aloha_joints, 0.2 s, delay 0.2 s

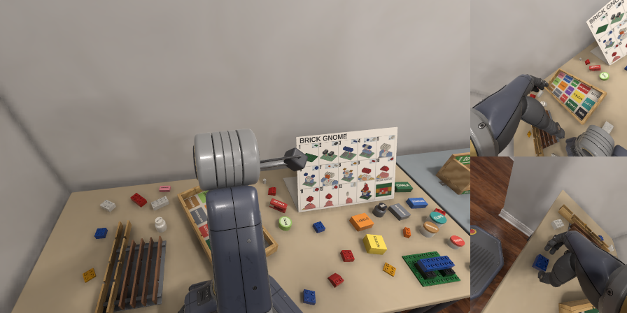R joints 8 1 -39 93 34 -76 -65, 307 43 40, 0 0 -100, -3 100 0, 48, tips 15 15 124, 24 78 125, 6 78 125, -10 40 66, -22 39 59. L joints -82 65 46 103 -67 -98 -1, 426 -48 381, 0 0 -100, -100 0 0, 96, tips 15 12 123, 21 -106 124, 4 -106 125, -13 -107 122, -28 -104 102. Torso joints 651. Base. Camera 116 -14 761, 75 -12 -65, -15 -99 0
[-1.426, 1.134, 0.801, 1.791, -1.161, -1.712, -0.014, 1.00, 0.015, 0.012, 0.123, 0.021, -0.106, 0.124, 0.004, -0.106, 0.125, -0.013, -0.107, 0.122, -0.028, -0.104, 0.102, 0.148, 0.010, -0.674, 1.618, 0.586, -1.322, -1.129, 0.50, 0.015, 0.015, 0.124, 0.024, 0.078, 0.125, 0.006, 0.078, 0.125, -0.010, 0.040, 0.066, -0.022, 0.039, 0.059, 0.651, 0.000, 0.000, 0.000]

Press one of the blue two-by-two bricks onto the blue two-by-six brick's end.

[-1.426, 1.134, 0.801, 1.791, -1.161, -1.712, -0.014, 1.00, 0.015, 0.012, 0.123, 0.021, -0.106, 0.124, 0.004, -0.106, 0.125, -0.013, -0.107, 0.122, -0.028, -0.104, 0.102, 0.147, 0.000, -0.671, 1.566, 0.579, -1.272, -1.166, 0.50, 0.015, 0.015, 0.124, 0.024, 0.078, 0.125, 0.006, 0.078, 0.125, -0.010, 0.040, 0.066, -0.021, 0.039, 0.059, 0.651, 0.000, 0.000, 0.000]
